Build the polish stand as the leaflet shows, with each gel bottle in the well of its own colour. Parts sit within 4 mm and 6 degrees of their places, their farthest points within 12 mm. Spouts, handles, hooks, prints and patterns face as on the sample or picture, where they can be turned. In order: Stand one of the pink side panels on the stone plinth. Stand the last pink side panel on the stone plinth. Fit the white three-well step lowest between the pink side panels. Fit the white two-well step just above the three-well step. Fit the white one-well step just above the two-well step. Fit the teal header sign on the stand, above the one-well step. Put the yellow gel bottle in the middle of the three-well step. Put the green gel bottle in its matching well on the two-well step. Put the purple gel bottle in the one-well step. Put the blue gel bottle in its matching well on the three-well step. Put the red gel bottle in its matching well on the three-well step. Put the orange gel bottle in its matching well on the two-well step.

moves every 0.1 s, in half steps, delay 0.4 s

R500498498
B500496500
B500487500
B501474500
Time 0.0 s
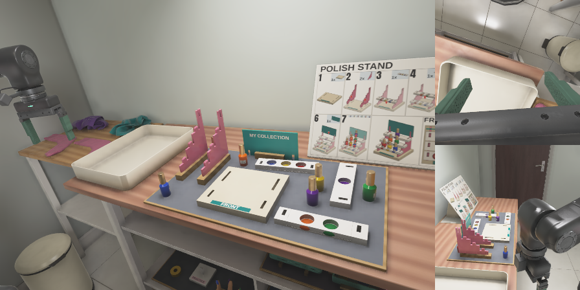C525 R365560430500600500401500511110e342457352

R504500499 B502462500
B502452500
B502445500
B502440500
B502438500
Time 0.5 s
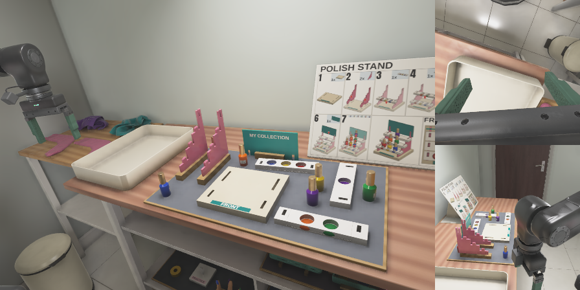C525 R372560429500600500401500511110e348457351

B502438500
B503442501
B502448501
B502457500
R496498497 B501468500
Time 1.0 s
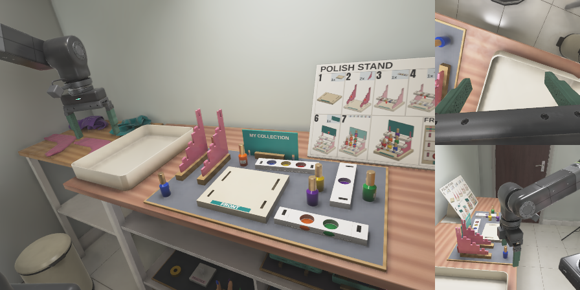C525 R404560427500600500401500511110e378457349

B501480500
B500492500
hold
hold
R514486501500504500500 B500499500
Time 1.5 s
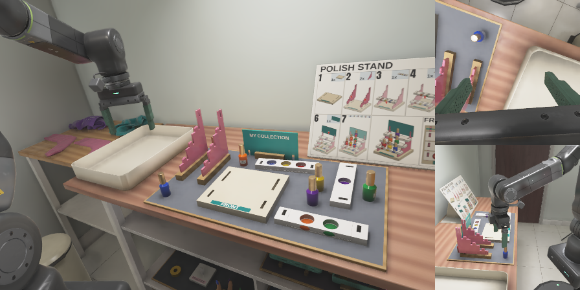C525 R428560425500600500401500511110e405457347

R533478506500508500460
R561494514500514500460
R584516520500520500460
R597526523500522500500
R601526523500524500500
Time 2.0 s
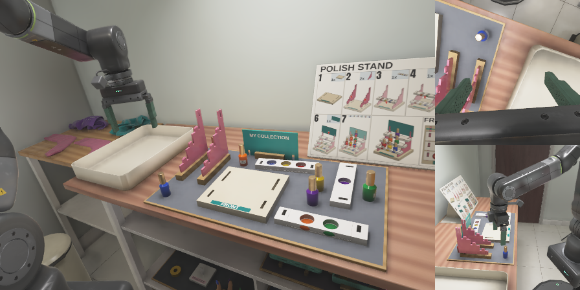C525 R431558426500600500401500513110e407457347

R601524523500526498460
R599524523500524498460
R596524522500524498460
R590524519500522498500
R565526512500516498500
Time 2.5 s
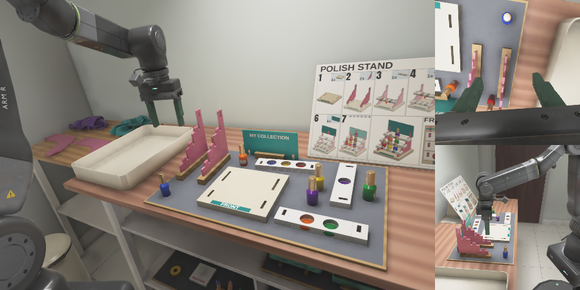C525 R456563432499600499405499532070e416461357

R535528507502508500500
R512518502
R502504500500502498500
hold
hold
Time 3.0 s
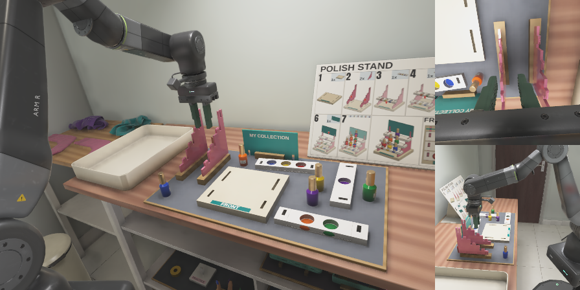C525 R478570437500600499413500550030e429470369

hold
hold
R496498497
R494498497
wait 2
R498498498
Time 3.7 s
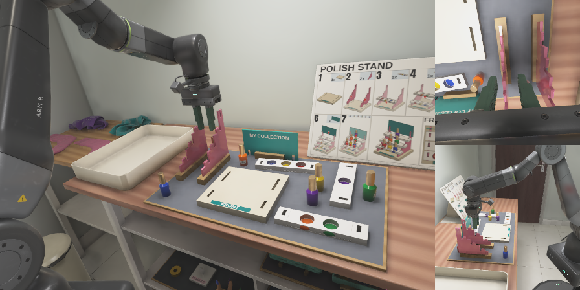C525 R479572437500600500414500551030e430471371

hold
R502508498
R507528497
R509544498
R509550498
R507552497
R503550496
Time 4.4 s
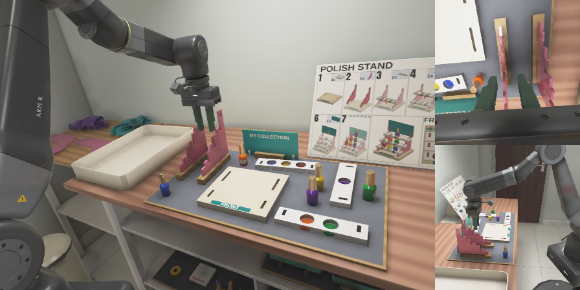C525 R479574437500600500414500551030e430471371

R498546498
R498540500
R498528498
R498512498
hold
